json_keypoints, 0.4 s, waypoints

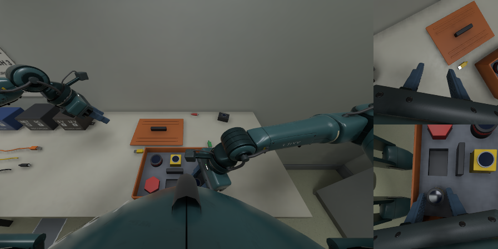R 256 -33 71, -10 40 -91, 97 25 0, 43. L 475 332 165, 30 -31 -90, -70 -72 1, 49. Base. Head 0 46. Camera 110 0 497, 70 0 -72, 0 -100 0
{"right": {"points": [267.9, -80.9, 179.9, 225.2, -41.1, 70.4, 286.3, -25.1, 70.6]}, "left": {"points": [438.1, 369.3, 273.0, 450.6, 307.7, 165.1, 498.5, 357.2, 164.4]}, "base": [0.0, 0.0, 0.000], "head": [-0.001, 0.801]}

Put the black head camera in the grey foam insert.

{"right": {"points": [268.1, -80.8, 190.2, 225.5, -41.0, 80.8, 286.0, -25.0, 80.9]}, "left": {"points": [438.0, 369.4, 273.0, 450.6, 307.7, 165.1, 498.6, 357.3, 164.4]}, "head": [0.001, 0.798]}
